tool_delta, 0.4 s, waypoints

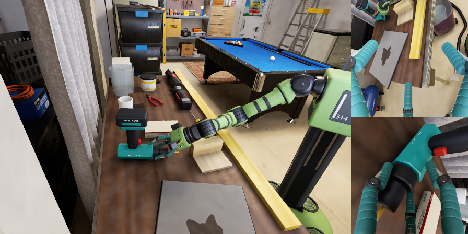R -57 531 611, -85 52 4, -52 -85 -10, 60. L 566 301 301, -64 49 59, 75 22 63, 102. Camera 581, 3 52 85, 100 -5 0

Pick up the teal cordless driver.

R506492484502481512490 L500500500
